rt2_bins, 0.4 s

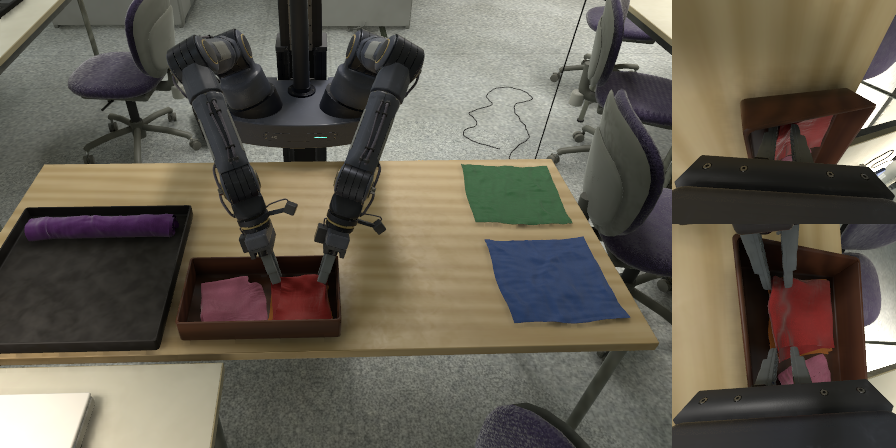R 698 -44 46, 35 29 -89, 93 0 37, 18. L 697 64 46, 35 -30 -89, 93 0 37, 18. Base. Camera 1501 64 927, -74 3 -67, 2 100 1

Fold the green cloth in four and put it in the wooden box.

0 120 128 142 128 128 128 214 120 128 141 128 128 128 213 128 128 128
